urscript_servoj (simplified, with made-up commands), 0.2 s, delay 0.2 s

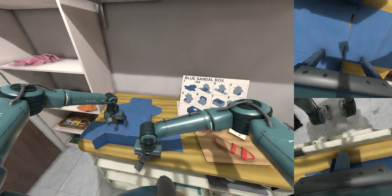R joints 84 6 -110 102 79 -72 99, 332 42 29, 1 0 -100, 0 100 0, 0. L joints 91 41 -120 79 -83 61 -143, 520 280 15, 0 0 -100, -2 100 0, 110. Torso joints 396. Base. Head 9 35. Camera 114 13 541, 81 13 -58, 15 -99 0
right: servoj([1.4722, 0.0976, -1.9152, 1.7867, 1.3796, -1.2489, 1.7362])
right: rq_move(255)
left: servoj([1.5815, 0.7190, -2.0922, 1.3791, -1.4554, 1.0660, -2.4956])
left: rq_move(1)
set_torso([0.396])
set_base([0.000, 0.000, 0.0000])
set_head([0.1536, 0.6152])

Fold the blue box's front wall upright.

right: servoj([1.4720, 0.1103, -1.9147, 1.7797, 1.3822, -1.2457, 1.7156])
left: servoj([1.5609, 0.7098, -2.0971, 1.3637, -1.4570, 1.0539, -2.5124])
left: rq_move(0)
set_base([0.000, 0.000, -0.0001])
